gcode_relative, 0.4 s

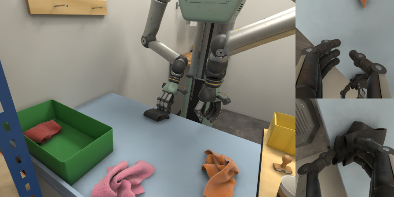R 256 -84 28, 43 -2 -90, 90 -8 43, 38, tips 0 -28 145, 23 27 147, 0 27 146, -23 27 146. L 350 154 109, 0 0 -100, 80 -60 0, 18, tips 0 18 145, 23 -17 147, 0 -17 146, -23 -17 147. Base. Camera 1044 293 506, -76 -48 -44, -55 83 5

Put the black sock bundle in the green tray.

T1 G91 G1 X5.0 Y1.0 Z0.9 A-0.2 B3.2 C0.5 S43.9
T1 M100 (thumb) 0.0 -2.3 0.0
T1 M100 (index) 0.0 2.2 0.0
T1 M100 (middle) 0.0 2.2 0.0
T1 M100 (ring) 0.0 2.2 0.0
T2 G91 G1 X0.0 Y0.0 Z0.0 A0.0 B0.0 C0.0 S18.0
